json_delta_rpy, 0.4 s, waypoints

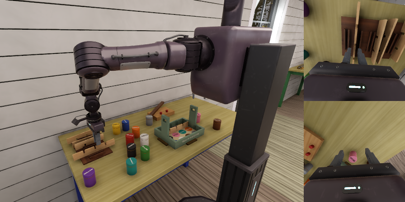R 377 -286 153, 0 0 -100, -67 -75 0, 68. L 409 460 67, 0 0 -100, 100 3 0, 20. Base. Camera -340 669 575, 75 -55 -37, -60 -80 0

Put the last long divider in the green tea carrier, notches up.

{"right": {"position": {"x": 0.0, "y": -0.1, "z": 0.0}}, "left": {"position": {"x": -0.6, "y": -1.5, "z": -31.9}, "rotation": {"roll": -0.1, "pitch": 0.3, "yaw": 0.3}}, "base": {"forward": -0.1, "left": 0.0, "turn_left": 0.0}}
